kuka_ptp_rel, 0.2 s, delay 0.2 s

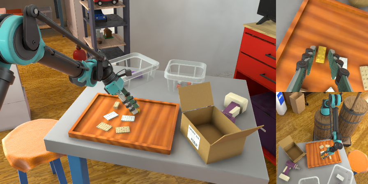R joints -98 47 127 -37 84 -99, 247 741 40, 57 20 -80, 33 -94 0, 32. Camera 676 -99 686, -38 77 -52, 90 44 0

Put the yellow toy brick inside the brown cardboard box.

PTP_REL {A1 0.04, A2 0.10, A3 -0.10, A4 -0.02, A5 0.01, A6 -0.05}
GRIP(9.0)
